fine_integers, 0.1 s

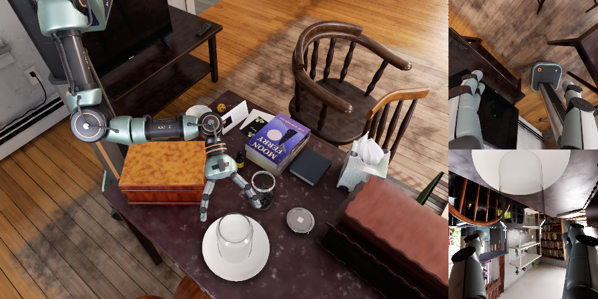R 432 -659 162, 12 -87 -47, 99 14 -1, 126, tips 0 -75 145, 12 74 147, -12 74 147. L 411 361 394, 0 0 -100, 0 -100 0, 126, tips 0 75 145, 12 -74 147, -12 -74 147. Camera 403 -1024 888, 4 62 -79, 99 -11 -4
43210,-65928,16237,14253,16505,-8649,12610,0,-7531,14533,1152,7439,14663,-1151,7419,14681,41079,36116,39442,-31412,4,35,12610,0,7515,14544,1152,-7410,14652,-1151,-7410,14652

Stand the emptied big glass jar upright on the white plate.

42830,-63153,19397,14266,16493,-8689,12610,0,-7550,14525,1152,7428,14672,-1152,7417,14684,41113,36126,39433,-31417,3,16,12610,0,7515,14544,1152,-7410,14652,-1152,-7410,14652
